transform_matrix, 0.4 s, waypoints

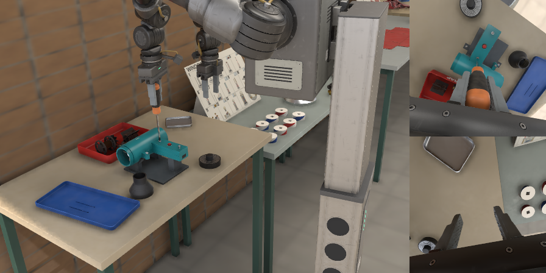R 469 -321 151, 0 0 -100, -19 -98 0, 56. L 499 23 246, -1 0 -100, -10 99 0, 29. Base. Camera -276 1201 791, 41 -80 -44, -90 -44 -4
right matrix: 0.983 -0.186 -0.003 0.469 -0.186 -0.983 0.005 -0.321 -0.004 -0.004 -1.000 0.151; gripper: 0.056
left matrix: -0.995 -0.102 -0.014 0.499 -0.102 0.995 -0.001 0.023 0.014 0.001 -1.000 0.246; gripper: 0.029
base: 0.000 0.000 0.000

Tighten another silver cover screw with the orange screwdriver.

right matrix: 0.983 -0.186 -0.004 0.470 -0.186 -0.983 0.005 -0.321 -0.005 -0.004 -1.000 0.151
left matrix: -0.892 -0.452 -0.012 0.499 -0.452 0.892 -0.004 0.023 0.013 0.002 -1.000 0.252; gripper: 0.000
